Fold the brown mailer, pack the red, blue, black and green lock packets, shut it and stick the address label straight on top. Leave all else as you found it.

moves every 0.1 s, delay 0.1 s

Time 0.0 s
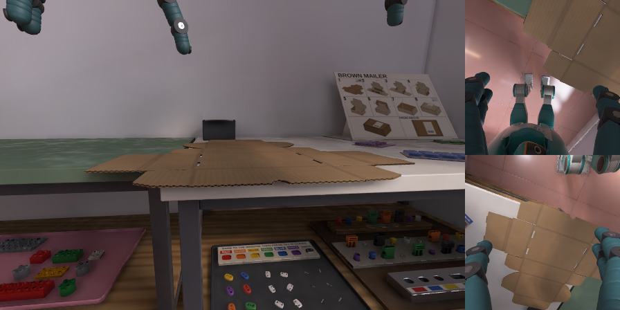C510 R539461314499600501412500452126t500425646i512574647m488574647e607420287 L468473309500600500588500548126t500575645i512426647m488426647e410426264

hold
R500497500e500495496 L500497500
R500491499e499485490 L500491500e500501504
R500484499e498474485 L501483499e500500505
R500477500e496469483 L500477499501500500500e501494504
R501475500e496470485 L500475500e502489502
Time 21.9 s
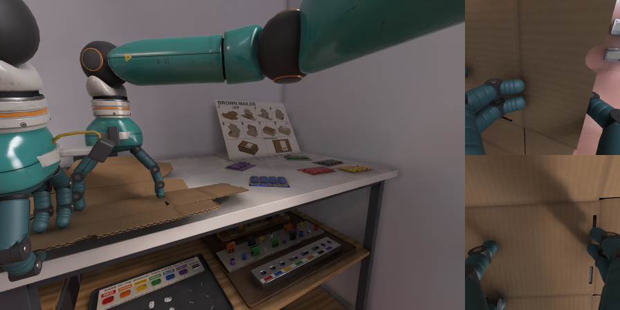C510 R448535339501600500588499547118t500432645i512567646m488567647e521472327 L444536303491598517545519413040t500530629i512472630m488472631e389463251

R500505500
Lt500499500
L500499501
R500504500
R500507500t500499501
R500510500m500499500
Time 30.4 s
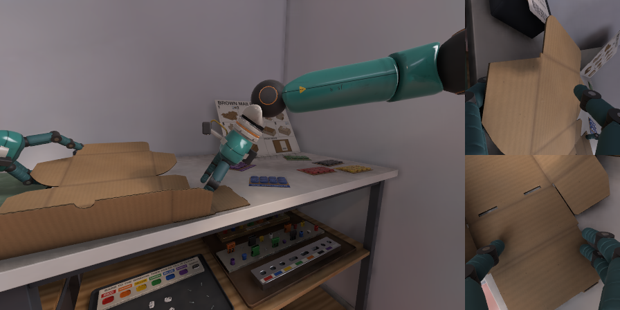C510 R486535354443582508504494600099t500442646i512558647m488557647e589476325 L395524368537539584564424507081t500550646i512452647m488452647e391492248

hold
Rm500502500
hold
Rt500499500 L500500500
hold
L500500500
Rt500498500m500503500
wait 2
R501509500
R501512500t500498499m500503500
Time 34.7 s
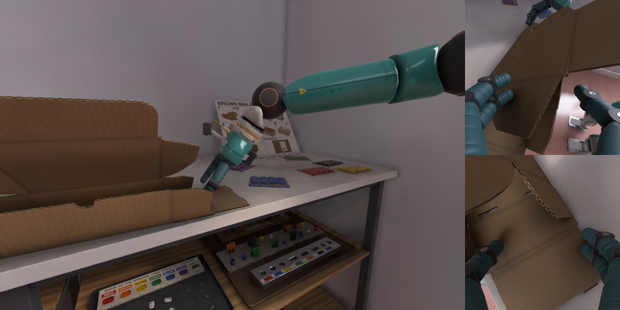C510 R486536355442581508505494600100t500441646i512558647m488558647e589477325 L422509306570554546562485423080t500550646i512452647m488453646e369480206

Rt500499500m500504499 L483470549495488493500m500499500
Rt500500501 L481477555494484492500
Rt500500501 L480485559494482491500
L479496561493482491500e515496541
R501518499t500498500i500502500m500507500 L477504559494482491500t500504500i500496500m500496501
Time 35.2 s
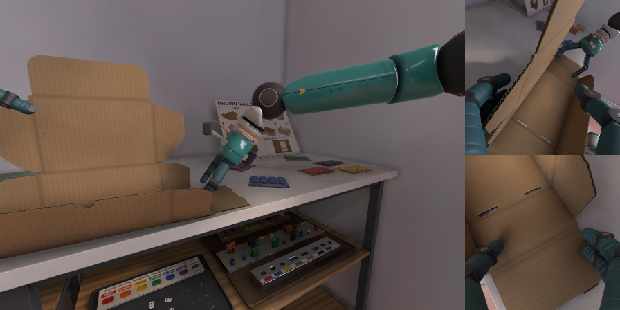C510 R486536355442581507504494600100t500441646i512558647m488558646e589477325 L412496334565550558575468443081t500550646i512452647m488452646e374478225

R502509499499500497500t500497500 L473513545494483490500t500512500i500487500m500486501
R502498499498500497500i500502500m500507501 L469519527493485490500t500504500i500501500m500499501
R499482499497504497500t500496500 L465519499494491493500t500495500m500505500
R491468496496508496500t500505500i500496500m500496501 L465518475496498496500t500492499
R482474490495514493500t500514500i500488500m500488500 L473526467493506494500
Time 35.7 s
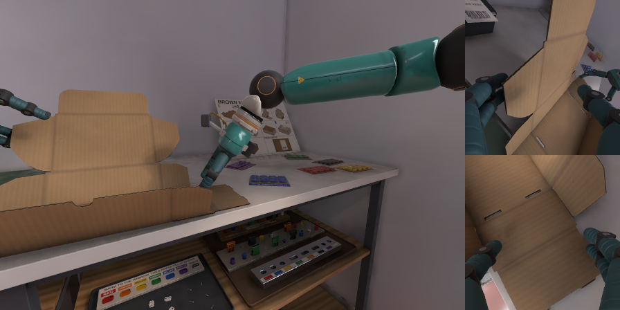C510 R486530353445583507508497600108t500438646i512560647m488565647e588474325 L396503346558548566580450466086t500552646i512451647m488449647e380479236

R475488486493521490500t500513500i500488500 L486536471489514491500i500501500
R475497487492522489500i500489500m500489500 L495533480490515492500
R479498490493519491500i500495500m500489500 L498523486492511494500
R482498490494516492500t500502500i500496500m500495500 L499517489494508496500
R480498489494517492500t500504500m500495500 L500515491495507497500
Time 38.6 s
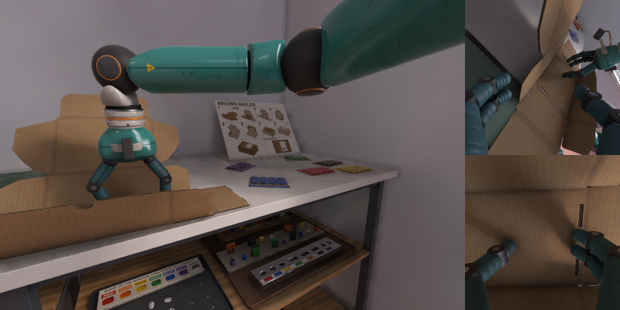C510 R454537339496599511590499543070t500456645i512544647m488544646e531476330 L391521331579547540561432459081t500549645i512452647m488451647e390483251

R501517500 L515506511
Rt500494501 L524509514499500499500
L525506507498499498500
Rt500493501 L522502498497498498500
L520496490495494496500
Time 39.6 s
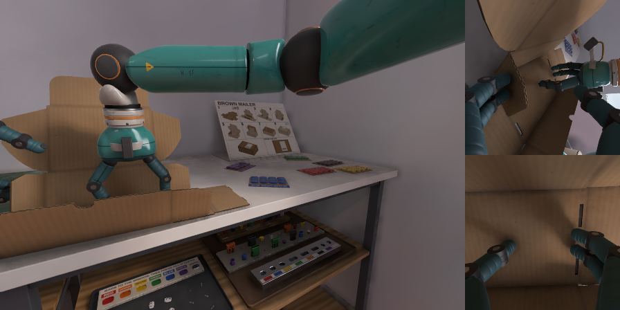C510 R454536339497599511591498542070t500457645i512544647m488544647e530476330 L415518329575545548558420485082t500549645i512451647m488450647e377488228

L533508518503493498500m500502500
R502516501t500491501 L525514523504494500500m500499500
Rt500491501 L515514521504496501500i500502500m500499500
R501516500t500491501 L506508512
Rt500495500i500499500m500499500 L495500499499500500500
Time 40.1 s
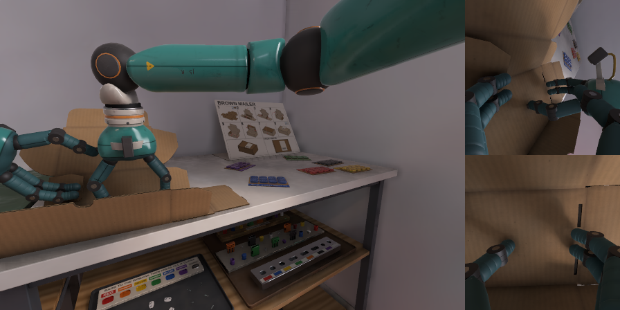C510 R455536339497599511591498543071t500455646i512544647m488543647e531476330 L429522338570541558558419488080t500549645i512453647m488452646e379492230

Rt500502500i500496500m500497500 L483490484496504499500
Rt500506500i500493500m500494500 L470486473495507499500t500495500i500504499m500505499
R501516500t500506500i500495500m500495500 L458490468497508500500
Rt500504500i500499500m500495500 L457497464503510503500t500499500i500501500m500502500e490494476
Rt500502501i500502500m500496501 L471505457512513508500t500493500i500506500m500506501e489498467
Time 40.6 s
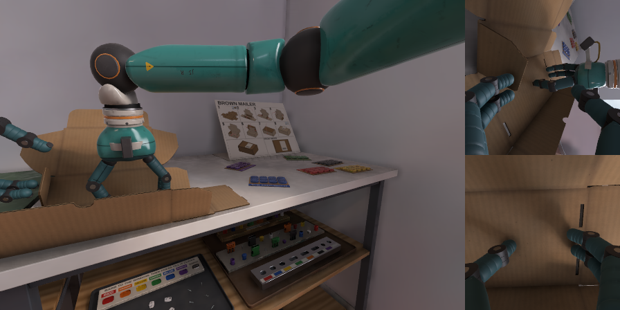C510 R454536339497599511590498543067t500458645i512538647m488545646e530476330 L415517325575544550557419486072t500546645i512457646m488456646e375488223

R503516501t500500501i500503500m500496501 L486510451520516511500t500499500i500501500m500501500e490503458
R503517501i500503500m500497501 L496513449524518512500t500499499i500500499
Rt500499501 L500512450525518513500
Ri500502500 L501513451526517513500
L503513449525516511500
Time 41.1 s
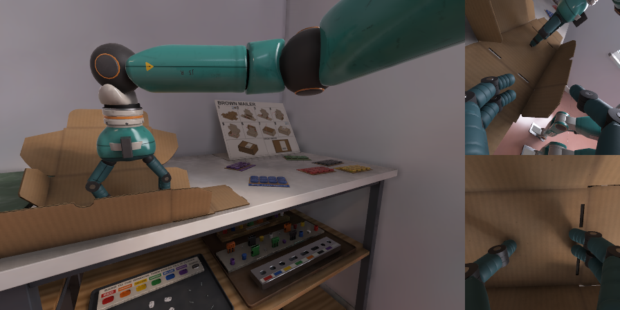C510 R454536339497599511590499543069t500458645i512541647m488545646e530476330 L410522297579543543561448440069t500544644i512457645m488458646e370489201

Rm500498501 L508513447520513509500
Rt500498501i500501500 L517511456514509506500e502489462
L531509481506505503500
L532506506
L514500525496499499500
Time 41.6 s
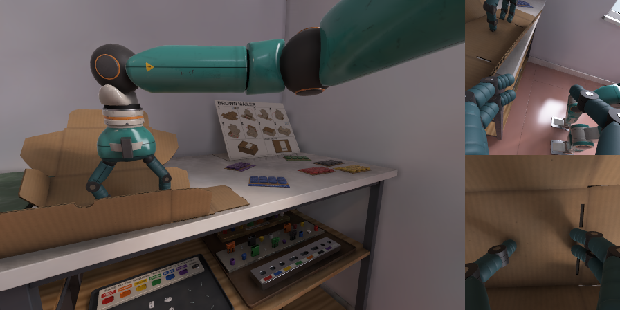C510 R454536339496599511590499543069t500457645i512543647m488545646e530476330 L420527277581541541553475419070t500544644i512457645m488457646e371487181

L498496536493497498500
L493494541491496498500
L497494542489495498500
L507495541488495498500
L518497537489497499500
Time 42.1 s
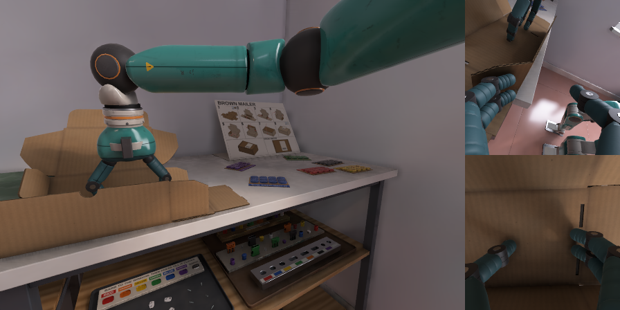C510 R454536339497599511590499543069t500457645i512543647m488545646e530476330 L421525296580545539557461428069t500544644i512459645m488457646e371492197

L528500529489501499500i500497501
L534504520489503498500e507500536
L534507508490504499500
L527507500492504499500i500501500
L514504499495503499500
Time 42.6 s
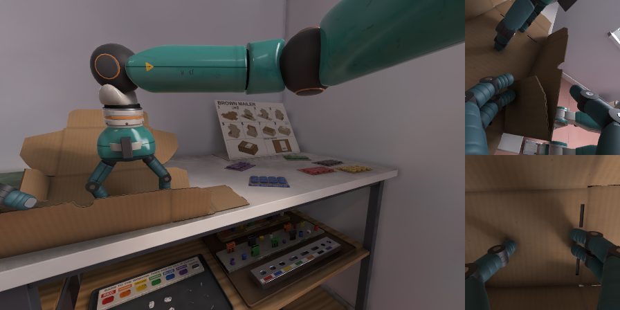C510 R454536339497599511591499543069t500457645i512543647m488545646e530476330 L438526306582550527554446435071t500544644i512456646m488457646e374492217

L497500501500500500500
L475497502507496501500
L458495498511494501500t500496494i500507491
L448494491510495501500t500491490i500512485
L447496489503495503500t500488486i500511487
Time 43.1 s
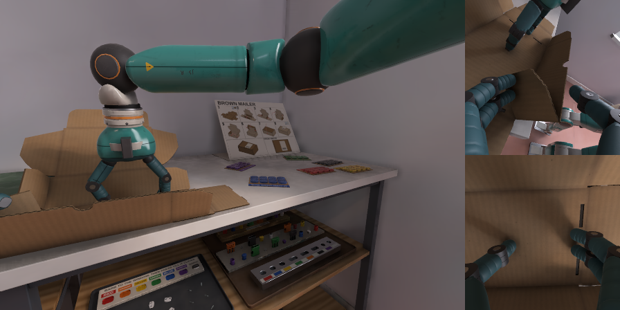C510 R454536339497599511591499543069t500457645i512543647m488545646e530476330 L427524305580548535557452434065t500541641i512462641m488457646e373492213

L455499494489492507500t500491490i500503493
L464501500477488510500t500494495i500503498
L472503504474486511500t500498502i500500499m500503499
L475504506474484511500t500501507i500504498m500509498
L477504506475482512500t500507505i500502500m500505492
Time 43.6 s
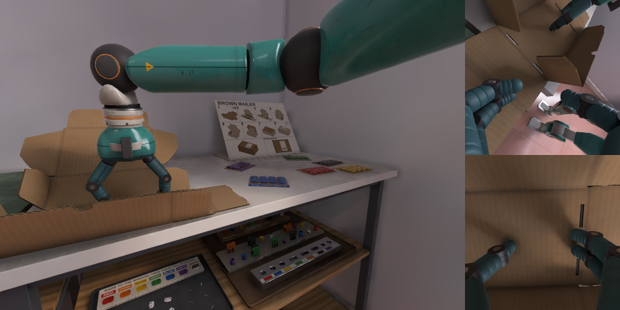C510 R454536339497599511590499543069t500457645i512543647m488545646e530476330 L406524303565569532576447462048t500530631i512470631m488459645e370481209

L478504506476481513500t500503497m500509486
L478504505478480514500t500500494m500507488
L478504505480479515500t500498495m500502493
L478505506482478515500t500498498m500502498e506483522
L479509506484479514500t500498500m500502499
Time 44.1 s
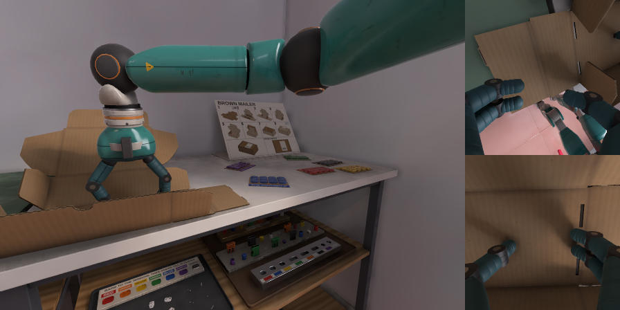C510 R454536339497599511591499543069t500457645i512543647m488545646e530476330 L393527305534593516592464514044t500532629i512472631m488470631e371471220

L481518504487482513500t500498501
L486526502491486510500t500498500
L491527502496493505500m500501500
L495523501t500499500
L498513501
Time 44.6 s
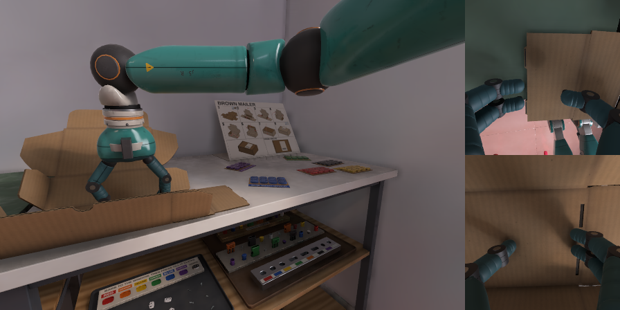C510 R454537339497599511590499543069t500457645i512543647m488545646e530476330 L385537305514599506590485541041t500530629i512472631m488472630e374470228

hold
L500502501
hold
hold
L499504502
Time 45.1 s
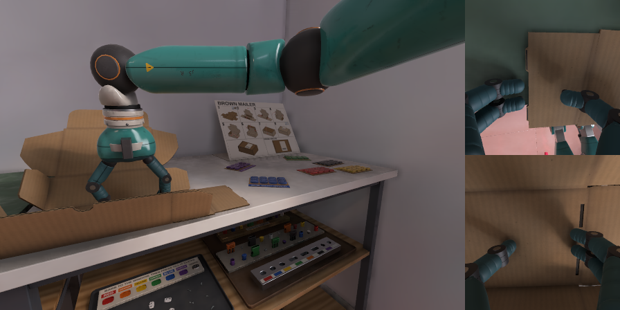C510 R454537339497599511590499543069t500457645i512543647m488545646e530476330 L385539305514599506590484541040t500529630i512472631m488472630e374472228

L499506503
L499507503
L499507502
L499501501
hold
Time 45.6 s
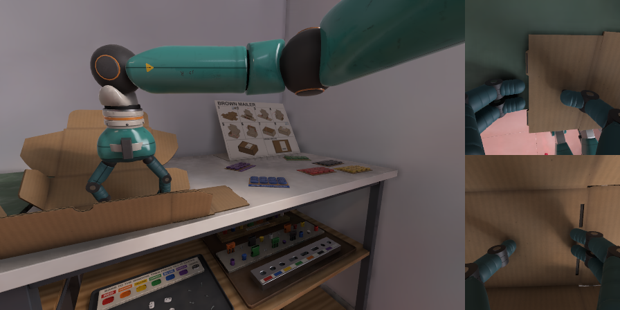C510 R454537339496599511591499542069t500457645i512543647m488545646e530476330 L385541306514599506590485541039t500529630i512473630m488473630e375473229

hold
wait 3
L504502504
L509502506
L512501507
L512501506
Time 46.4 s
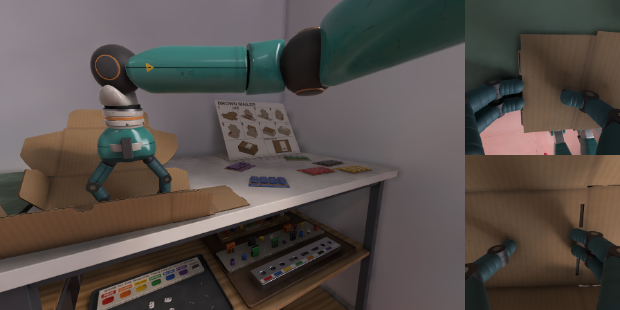C510 R454537339497599511591499543069t500457645i512543647m488545646e530476330 L387541306514599506590485541042t500529630i512470631m488470631e375473229

L510498506499501502500
L508493505499501503500i500506499m500506499
L508485506501500497500i500508498m500508498
L509479506505500489500i500510498m500510498
L512478507507501485500i500512497m500512497
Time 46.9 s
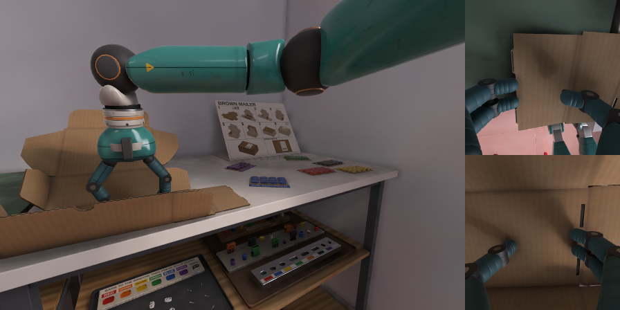C510 R454537339497599511591498542069t500458645i512543647m488546646e531476330 L389536307514599506590484542048t500529630i512465632m488465632e376471231

L515480508507501484500i500513497m500514497
L517484510507501484500i500515496m500515496
L516489509506501485500t500503500i500512497m500512497
L505496501505501490500
L488503491504501495500i500501501m500501501
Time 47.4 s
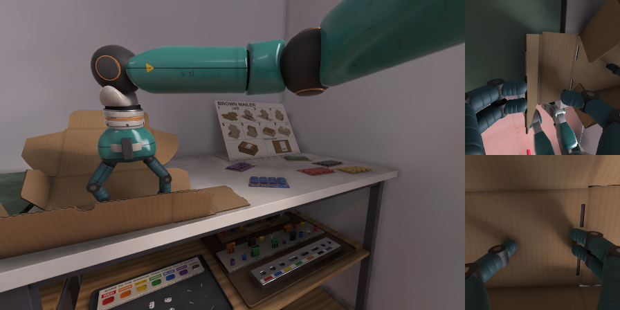C510 R454537339496599511591499542069t500458645i512543647m488546646e530476330 L394524310538591518583458538037t500530630i512477627m488477627e373470226

L476512486503500498500i500498502m500498502
L472520487502500500500i500493502m500493502
L482527494i500493502m500493502
L495528500i500494501
L507520505m500497501
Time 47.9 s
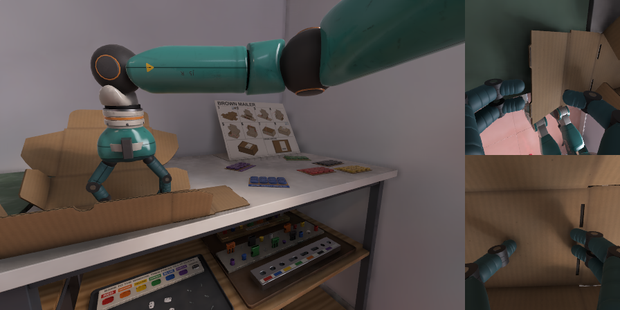C510 R454537339496599511591499542069t500458645i512543647m488545646e531476330 L385533304540589521582455535044t500532630i512471630m488471630e371474218

L514508508
L522502512
L526497514501500500500e502496509
L527486513504500498500
L526473512508500497500
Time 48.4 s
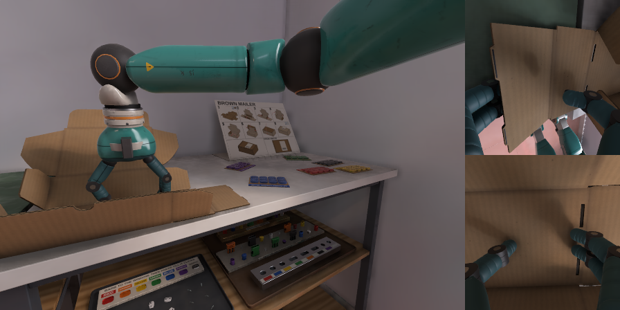C510 R454536339497599511591499542069t500458645i512543647m488545646e530476330 L395535309540589522582454535046t500532630i512469630m488469631e372476222

L524466511512501494500
L523464510514502491500
L526468511514503489500i500502500
L530472512513503490500
L533478515511503491500
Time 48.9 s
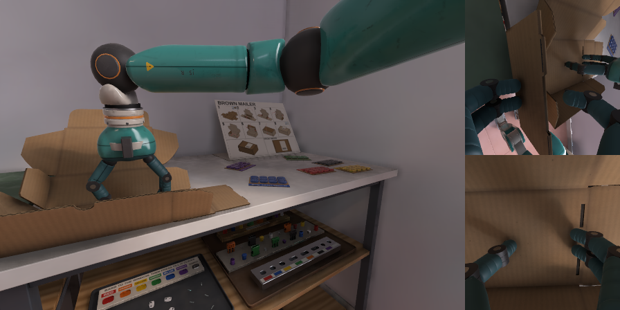C510 R454536339497599511591499542069t500458645i512543647m488546646e531476330 L410516315553575541575437519047t500532630i512468631m488468631e371473218

L535484516509503492500
L533490516507502493500
L527495514504501495500
L515499508
L504501504501500499500
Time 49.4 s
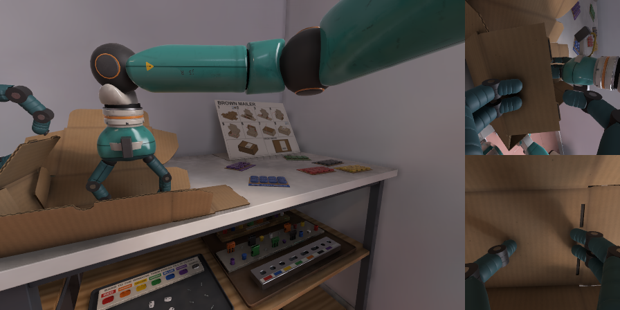C510 R454536339497599511591499542069t500458645i512543647m488546646e530476330 L427508322562562547568427508046t500532630i512470631m488468631e372477222

Lm500501500
hold
Lm500501500
hold
L499503502
L499503503
hold
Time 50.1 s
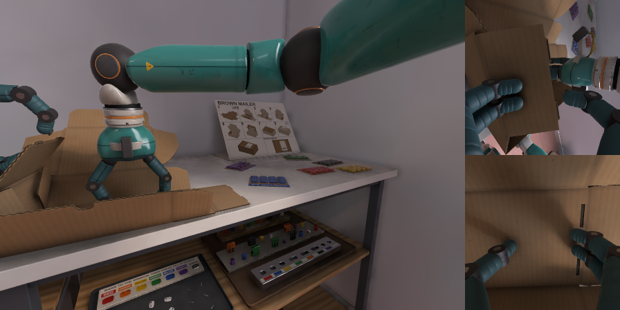C510 R454536339497599511591499542069t500458645i512543647m488546646e530476330 L427509322562562548567426507045t500532630i512470631m488470630e373478223

hold
Lm500499500
hold
L490503498499500501500m500498501
L473505491498499503500
L460511484499499504500e493494477
L454518481502500503500
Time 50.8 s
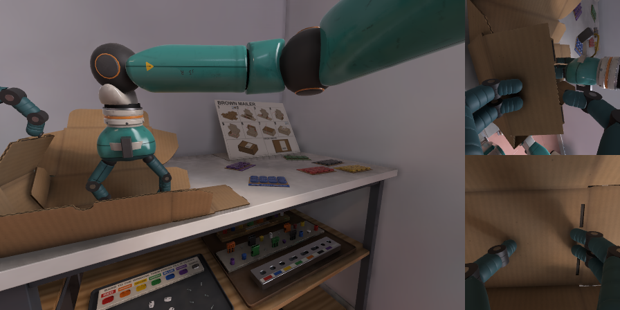C510 R454536339497599511591499542069t500458645i512543647m488545646e530476330 L422509320561564547569428509046t500532630i512470631m488470630e372477220

L455515482503500502500
L460504483502500502500
L468486487499498506500t500504504i500492508m500493508
L477470491493495514500t500508511i500489513m500490513
L486465494488493521500t500510512
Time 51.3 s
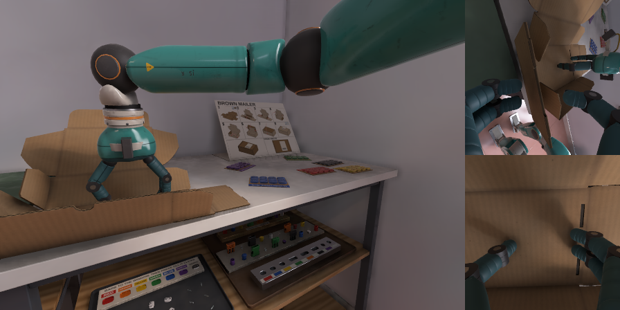C510 R454536339497599511591499542069t500458645i512543647m488546646e531476330 L400512310555567550574433508049t500533631i512468633m488467633e369474207

L494474497485492525500i500496506
R503512500 L497482499484491527500t500505504m500499502
R503503500499500499500 L498485500484491527500t500501501
R504488500499499499500 L508486502485491525500
R504469500500498500500 L525488505488493522500
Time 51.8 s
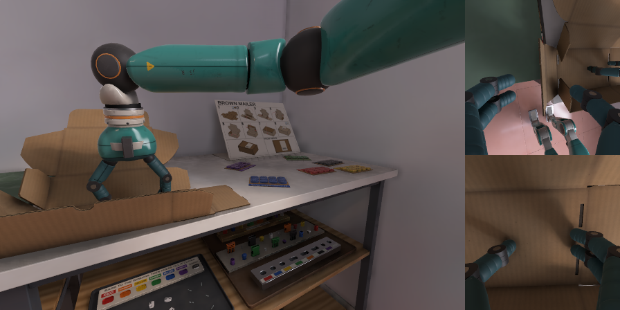C510 R455536338497599510591499542070t500457645i512543647m488544646e531476330 L395498307511594533592478533069t500544644i512458644m488458644e371458217

R510458503500493504500t500498500i500502500m500501500 L541492508492495515500e521484546
R524460506499483510500t500493500i500507500m500507500 L553498512497498507500
R534469510498475514500t500488500i500513500m500513500 L557507517500500502500
R537480511498473516500t500487500i500513500m500513500 L555516520
R534489512499473518500 L551524523500500500500
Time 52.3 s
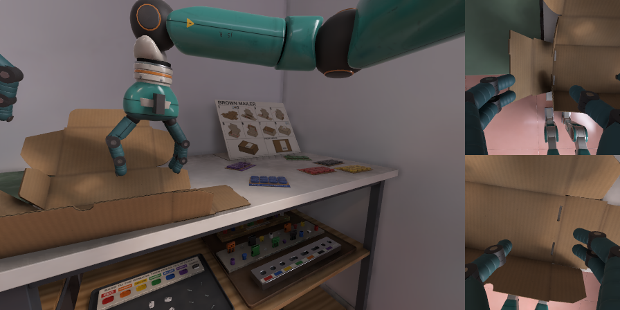C510 R464517341482598507578510562083t500449646i512549647m488549647e548468333 L417496312486597522591504541068t500543643i512458644m488458644e382452240

R532496512500473518500 L545532525
R531501513502473519500t500499500 L535541522
R530504513504474520500 L520551515
R529505513506475521500 L509555509
R528505513507477521500 L501552505
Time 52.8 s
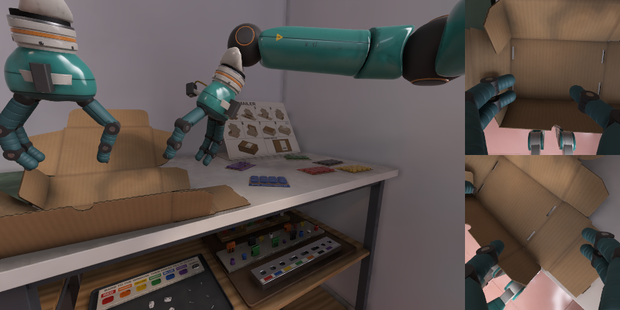C510 R482515348449586493531526591099t500441646i512557647m488558647e581473328 L438515324486597521591504541068t500543643i512458644m488458644e395462257

R527509513509478522500 L499544502
R525514512511479524500 L499533500
R522519510512481524500 L500520500
R518523508512483523500 L500509500
R512520505510487517500 L500502500
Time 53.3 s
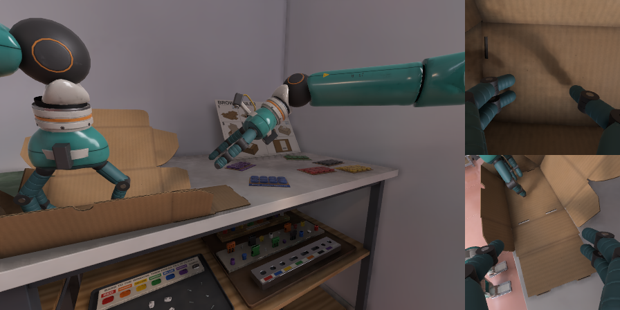C510 R496520354423561481484510598099t500441646i512557647m488558647e598483318 L439536325486597522591504541068t500543643i512458644m488458644e396473258

R505511502505494508500
hold
hold
hold
hold
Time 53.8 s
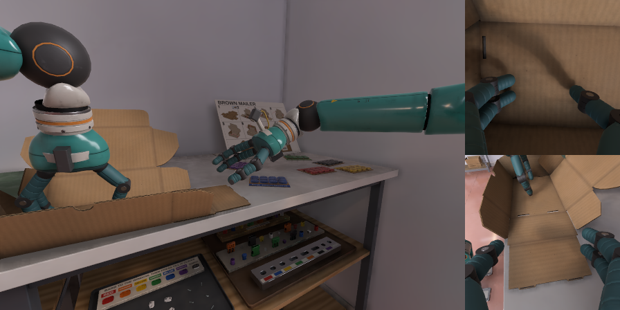C510 R499525355417550477472498596099t500441646i512557647m488558647e599492315 L439536325486597522591504541068t500543643i512458644m488458644e396473258

hold
L501499499
L501499498
hold
L500500500
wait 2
L500502500
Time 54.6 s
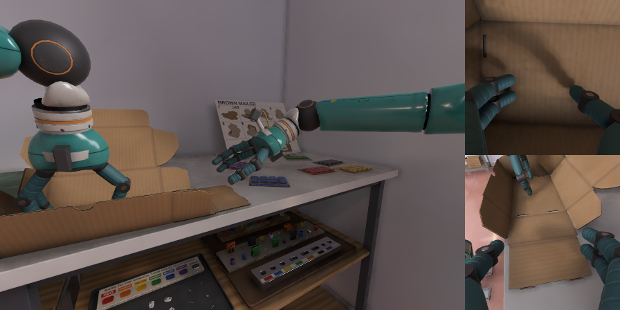C510 R499525355417551477472498596099t500441646i512557647m488558647e599491315 L439536325486597522591504541068t500543643i512458644m488458644e396473257

L500505500
L500507500
L500509500
L500510500m500501500
L499512499
